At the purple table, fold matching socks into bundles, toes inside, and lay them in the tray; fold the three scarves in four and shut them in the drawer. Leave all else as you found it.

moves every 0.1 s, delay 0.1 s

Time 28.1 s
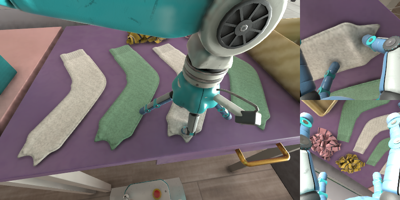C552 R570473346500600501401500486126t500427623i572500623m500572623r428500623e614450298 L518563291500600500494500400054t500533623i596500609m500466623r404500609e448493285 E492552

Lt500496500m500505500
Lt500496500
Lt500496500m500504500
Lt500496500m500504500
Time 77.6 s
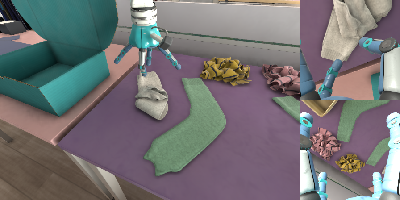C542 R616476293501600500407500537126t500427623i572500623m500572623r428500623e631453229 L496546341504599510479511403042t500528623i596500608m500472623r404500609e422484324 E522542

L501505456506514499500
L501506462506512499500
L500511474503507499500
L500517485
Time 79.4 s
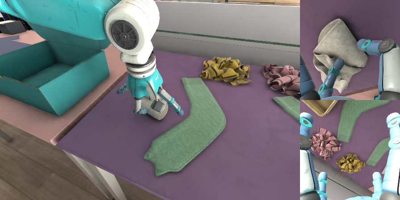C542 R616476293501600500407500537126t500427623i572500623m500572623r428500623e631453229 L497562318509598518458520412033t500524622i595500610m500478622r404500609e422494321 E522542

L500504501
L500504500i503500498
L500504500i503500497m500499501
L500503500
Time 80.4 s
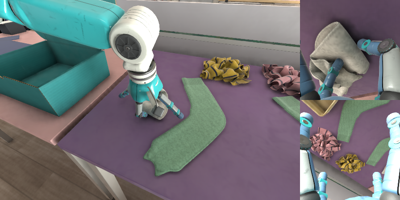C542 R616476293501600500407500537126t500427623i572500623m500572623r428500623e631453229 L497565319509598518458521412036t500524623i596500608m500475623r405500610e422496320 E522542

Lt500496500m500505500
Lt500495500m500506500
Lt500495500m500506500
Lt500495500m500506499
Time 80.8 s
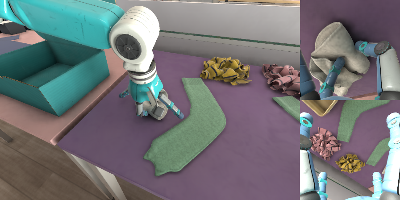C542 R616476293501600500407500537126t500427623i572500623m500572623r428500623e631453229 L497566319509598518458521412026t500519623i596500608m500480624r405500610e422496320 E522542

Lt500495500m500507499
Lt500495500m500507499
Lt500495500
Lt500495500m500507499
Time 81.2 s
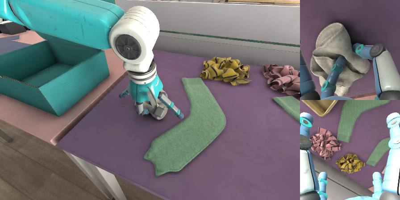C542 R616476293501600500407500537126t500427623i572500623m500572623r428500623e631453229 L497566319509598519458521412015t500513623i596500608m500484624r405500610e422496320 E522542

Lt500494500m500507499
Lt500494500m500507499
Lt500494500m500502499
Lt500493499
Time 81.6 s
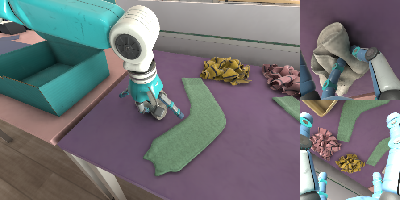C542 R616476293501600500407500537126t500427623i572500623m500572623r428500623e631453229 L497565319509598519458521412008t500508624i596500608m500487625r405500610e422496320 E522542

Lt500493499
Lt500495498m500505498
Lt500489492i498500502m500519490r501500500
Lt500481485i495500504m500532479r503500502
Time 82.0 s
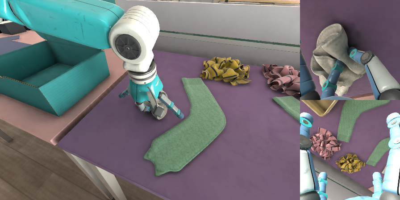C542 R616476293501600500407500537126t500427623i572500623m500572623r428500623e631453229 L497565319509598519458521412005t500503624i596500608m500485625r405500610e422496320 E522542

Lt500476480m500537471r505500504
Lt500476481i495500504r505500504
Li495500504m500535472r503500502
Li495500504r502500502
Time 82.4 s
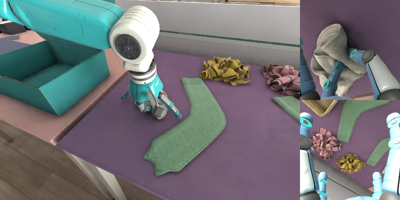C542 R616476293501600500407500537126t500427623i572500623m500572623r428500623e631453229 L497565319509598519458521412002t500503623i591500613m500488623r413500616e422496320 E522542

Li494500504
Li494500504r501500500
Li494500504
Li494500503r502500501
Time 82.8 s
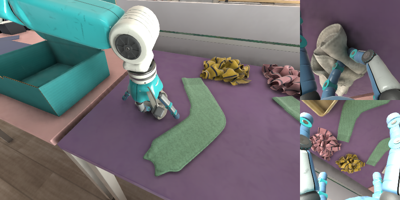C542 R616476293501600500407500537126t500427623i572500623m500572623r428500623e631453229 L497565319509598519458521412002t500503623i584500617m500488623r416500618e422496320 E522542

Li496500502r505500503
Lr506500503
Li497500501
hold
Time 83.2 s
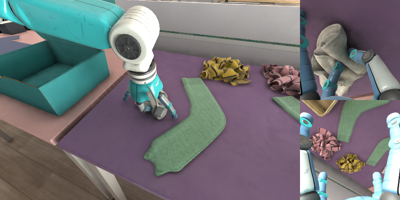C542 R616476293501600500407500537126t500427623i572500623m500572623r428500623e631453229 L497565319509598519458521412002t500503623i580500620m500488623r420500620e422496320 E522542

Li497500501r503500501
Li498500501r503500501
L499497500
L499492501499499501500
L500489502499498501500
L500488502499498501500
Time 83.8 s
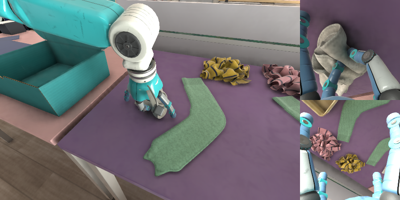C542 R616476293501600500407500537126t500427623i572500623m500572623r428500623e631453229 L497564320509598518458520411002t500503623i576500622m500488623r425500622e422495320 E522542

L500487503498498501500e502490504
L500486503498498501500
L499487505498497501500
L499486507498496501500
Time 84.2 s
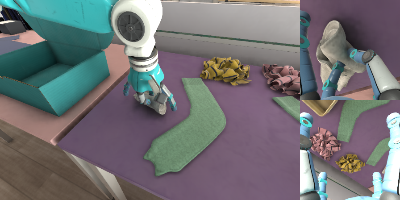C542 R616476293501600500407500537126t500427623i572500623m500572623r428500623e631453229 L497559321507599516461517410002t500503623i576500622m500488623r425500622e423491322 E522542

L499486509498495501500
L500486508497495501500
L500486508497496501500
L499486509498496501500
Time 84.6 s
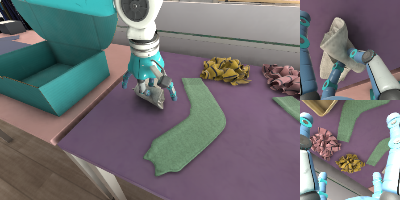C542 R616476293501600500407500537126t500427623i572500623m500572623r428500623e631453229 L497554324504599512467513407002t500503623i576500622m500488623r425500622e423488323 E522542

L499488510498495500500
L499490511497494500500
L499490512497494501500
L499491513497494501500
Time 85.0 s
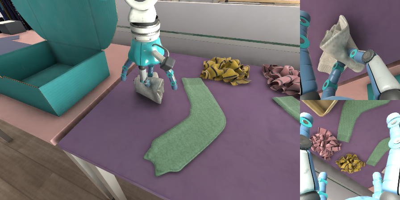C542 R616476293501600500407500537126t500427623i572500623m500572623r428500623e631453229 L497549329503600509474509404002t500503623i576500622m500488623r425500622e423486324 E522542

L500492513497494500500
L500492513497494500500
L499492513496493501500
L499492513496493501500
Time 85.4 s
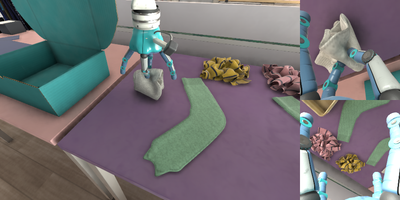C542 R616476293501600500407500537126t500427623i572500623m500572623r428500623e631453229 L496546335501600504483504402002t500503623i576500622m500488623r425500622e424484324 E522542

L499494513497494501500
L499498514498494500500
L500501514498493500500
L499502514497493500500
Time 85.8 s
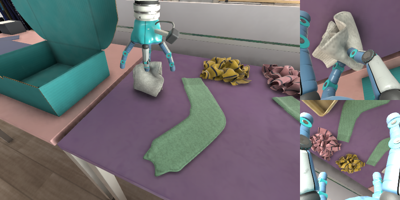C542 R616476293501600500407500537126t500427623i572500623m500572623r428500623e631453229 L496544342500600499493499400002t500503623i576500622m500488623r425500622e426483325 E522542

L499502515497493500500
L499502514498494500500
L499502514498494500500
L499502514497493500500
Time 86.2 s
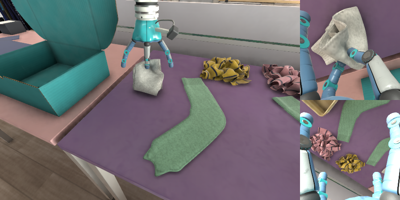C542 R616476293501600500407500537126t500427623i572500623m500572623r428500623e631453229 L496546348500600495503495400001t500503623i576500622m500488623r425500622e429484324 E522542

L500504513498493500500
L500506512498494500500m500534473
L499507511499494500500
L499508511499494500500
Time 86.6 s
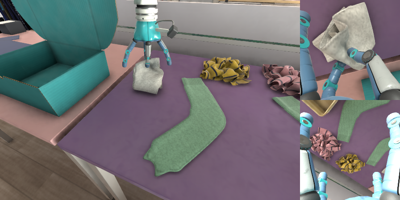C542 R616476293501600500407500537126t500427623i572500623m500572623r428500623e631453229 L496548354500600491513491401001t500503623i576500622m500488623r425500622e432485324 E522542

L498509511499495500500
L499509510499495500500
L499510510499494500500
L500511508499495500500
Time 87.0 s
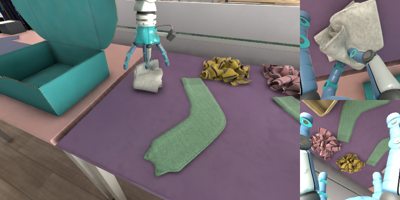C542 R616476293501600500407500537126t500427623i572500623m500572623r428500623e631453229 L495553359501599489521489403001t500503623i576500622m500489623r425500622e437487323 E522542

L499512506500495500500
L500512505500495500500
L500509503
hold
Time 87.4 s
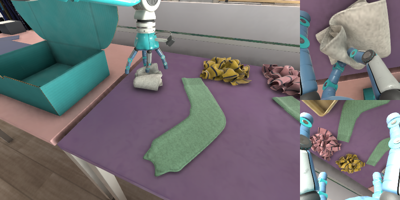C542 R616476293501600500407500537126t500427623i572500623m500572623r428500623e631453229 L495559363502599488529488405001t500503623i576500622m500489623r425500622e441489322 E522542

L499499500
hold
L499498499500499500500
L500498499
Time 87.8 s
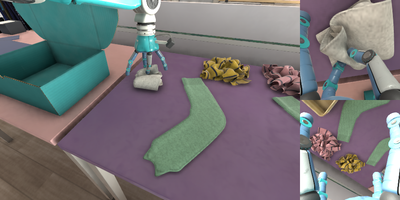C542 R616476293501600500407500537126t500427623i572500623m500572623r428500623e631453229 L495560363502599488529488405001t500503623i576500622m500489623r425500622e442489322 E522542

hold
L500499499
L499501500
L499503500
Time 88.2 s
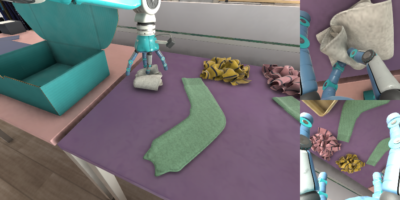C542 R616476293501600500407500537126t500427623i572500623m500572623r428500623e631453229 L495560363502599488530488405001t500503623i576500622m500489623r425500622e442489322 E522542

L499503500
L500503500
L500503500
L499503500
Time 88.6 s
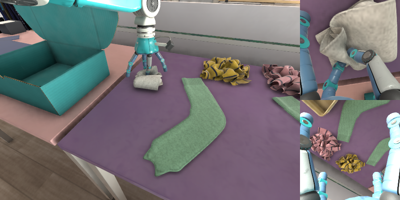C542 R616476293501600500407500537126t500427623i572500623m500572623r428500623e631453229 L495562364502599488530488405001t500503623i576500622m500489623r425500622e443490321 E522542

hold
hold
hold
L499498501t500477482m500533474r499500500
L499497502t500487489i506500497m500524484r494500497
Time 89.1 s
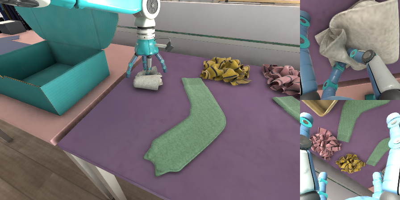C542 R616476293501600500407500537126t500427623i572500623m500572623r428500623e631453229 L495563364502599488530488405001t500503623i576500622m500489623r425500622e444491321 E522542

L499497502t500505497i514500492m500504495r486500492
L499497502t500515500i515500490m500491500r481500488
L499497502t500517500i511500493m500487501r485500490
L499498503501500500500t500516501i509500493m500486502r491500493
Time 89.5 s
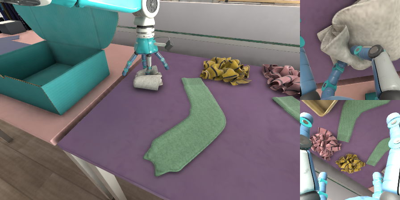C542 R616476293501600500407500537126t500427623i572500623m500572623r428500623e631453229 L495562365502599488530488405013t500513622i588500615m500487621r409500613e445490321 E522542

L498498504502500500500t500507500m500493501
L497498506503500501500t500501500i505500496m500498500
L497498508504500501500t500499500m500501500
L497498507504500501500t500496499i500500501m500507498r501500501
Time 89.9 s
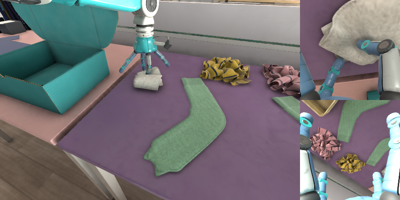C542 R616476293501600500407500537126t500427623i572500623m500572623r428500623e631453229 L494562368501600491530491405032t500523623i596500609m500477623r404500609e445490321 E522542

L497498507504500501500t500499500i499500500m500501500r499500500
L497498508504500500500t500498499i499500501m500504498r501500501
L497498508504500500500t500501501i502500498m500498501r500500499
L497497507504500501500i503500497m500498501
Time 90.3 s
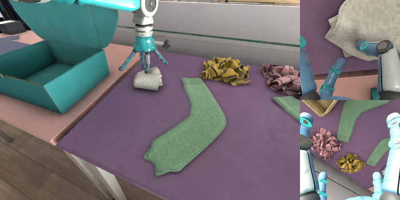C542 R616476293501600500407500537126t500427623i572500623m500572623r428500623e631453229 L493562372501600497530497405026t500521622i594500611m500481622r405500609e445489321 E522542

L499489504i502500498r498500498
L500481501i502500498r498500498
L499477499r498500498e490487506
L499477497500501500500
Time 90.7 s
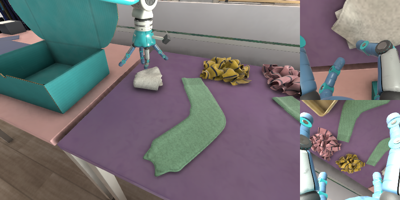C542 R616476293501600500407500537126t500427623i572500623m500572623r428500623e631453229 L492557373500600500530500405030t500522623i595500610m500479623r407500611e444487322 E522542

L501475493500505500500r498500498
L503474488500509500500r498500498
L504474482500513500500r498500498
L506472478500516500500r498500498
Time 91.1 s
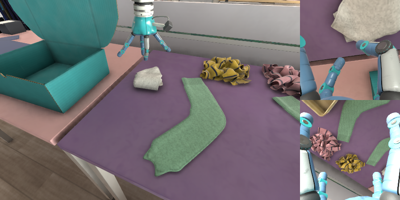C542 R616476293501600500407500537126t500427623i572500623m500572623r428500623e631453229 L493546370500600500520500402030t500522623i595500610m500479623r408500612e438482325 E522542

L506472477500517500500r498500498
L506472477500518500500
L506473477499518500500
L506474478499516500500
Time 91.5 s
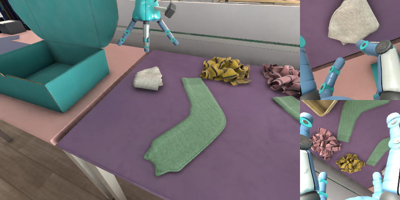C542 R616476293501600500407500537126t500427623i572500623m500572623r428500623e631453229 L496534360500600501494501400030t500522623i595500610m500479623r410500614e432477326 E522542

L503483486500510500500r496500497
hold
hold
Lr497500497
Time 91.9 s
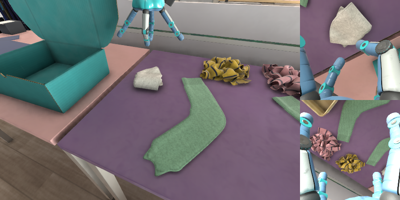C542 R616476293501600500407500537126t500427623i572500623m500572623r428500623e631453229 L497529355500600500481500402030t500522623i595500610m500479623r408500612e430474326 E522542

L499498496r497500497
L494490483r497500497e489493501
L487482469
L484478462
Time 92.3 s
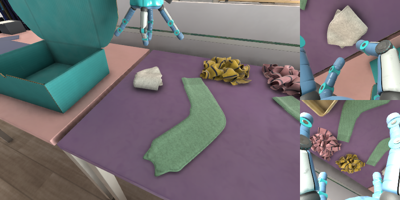C542 R616476293500600500407500537126t500427623i572500623m500572623r428500623e631453229 L496526351500600500481500402030t500522623i595500610m500479623r407500612e428473326 E522542

L485479460
L486479461
L485478462
L483478462500501500500
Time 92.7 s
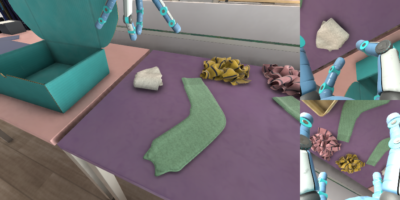C542 R616476293500600500407500537126t500427623i572500623m500572623r428500623e631453229 L489517333500600500481500402030t500522623i595500610m500479623r407500611e418469326 E522542

L481479463500503500500
L476479468499508501500
L470480472499514501500
L467480474499516500500
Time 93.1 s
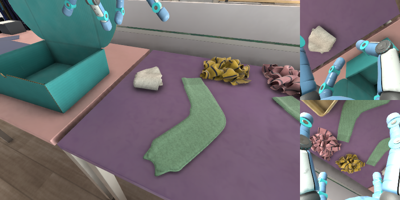C542 R616476293500600500407500537126t500427623i572500623m500572623r428500623e631453229 L479508319500600500473500404030t500522623i595500610m500479623r407500611e409465324 E522542

L467480474500516500500
L467480474500517501500e468483486
L467480474499517501500e469481483
L467480475499516501500
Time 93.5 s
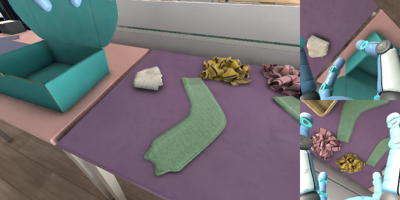C542 R616476293500600500407500537126t500427623i572500623m500572623r428500623e631453229 L465500307500600501449501414030t500522623i595500610m500479623r407500611e395458319 E522542

L469482476500515501500e471489481
L481489485500509500500
L494496495499503500500
hold
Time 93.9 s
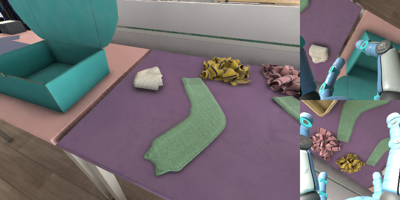C542 R616476293501600500407500537126t500427623i572500623m500572623r428500623e631453229 L454494300500600501435501424030t500522623i595500610m500479623r407500611e384452311 E522542

hold
B499500500
B491500500
B480500500
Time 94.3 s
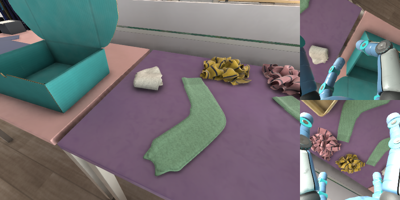C542 R616476293500600500407500537126t500427623i572500623m500572623r428500623e631453229 L455494300500600500435500424030t500522623i595500610m500479623r407500611e384452311 E522542

B475500500
L498497496501500500500 B479500500
B490500502
B498500510
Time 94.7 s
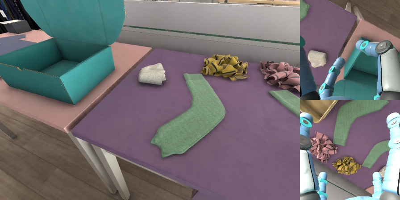C542 R616475293501600501407500537126t500427623i572500623m500572623r428500623e632453231 L454494300500600501435501424030t500522623i595500610m500479623r407500611e385453313 E522542

B500500525
L498499498e503514504 B499500541
R497496496 Le503518505 B499502553
B500504561
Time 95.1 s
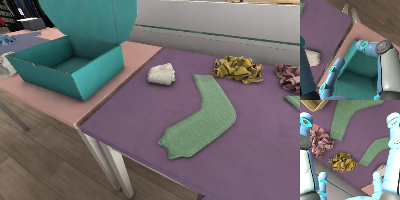C542 R616476293501600501407500537126t500427623i572500623m500572623r428500623e631453227 L454494300500600500435500424030t500522623i595500610m500479623r407500611e386455314 E522542

R500501504 Le502506502 B501505568
B501506572
B501508566
B500511557
